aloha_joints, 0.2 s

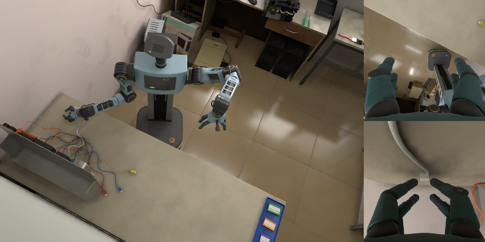R joints -6 -7 50 117 -42 -72 -39, 218 -632 37, -16 -80 -58, 98 -19 0, 22, tips 19 -20 131, 19 19 131, -19 19 131, -19 -19 131. L joints 153 40 -129 74 -50 109 -65, 454 299 461, 0 0 -100, 0 -100 0, 112, tips 19 66 131, 19 -66 131, -19 -66 131, -19 66 131. Torso joints 644. Base. Camera 1098 37 1730, -46 7 -89, -2 100 8
[2.666, 0.700, -2.258, 1.292, -0.864, 1.911, -1.142, 1.00, 0.019, 0.066, 0.131, 0.019, -0.066, 0.131, -0.019, -0.066, 0.131, -0.019, 0.066, 0.131, -0.101, -0.114, 0.870, 2.037, -0.727, -1.255, -0.679, 0.20, 0.019, -0.020, 0.131, 0.019, 0.019, 0.131, -0.019, 0.019, 0.131, -0.019, -0.019, 0.131, 0.644, 0.000, 0.000, 0.000]

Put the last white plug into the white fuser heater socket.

[2.666, 0.700, -2.258, 1.291, -0.864, 1.911, -1.142, 1.00, 0.019, 0.066, 0.131, 0.019, -0.066, 0.131, -0.019, -0.066, 0.131, -0.019, 0.066, 0.131, -0.103, -0.110, 0.876, 2.002, -0.728, -1.228, -0.659, 0.13, 0.019, -0.016, 0.131, 0.019, 0.014, 0.131, -0.019, 0.014, 0.131, -0.019, -0.014, 0.131, 0.644, 0.000, 0.000, 0.000]
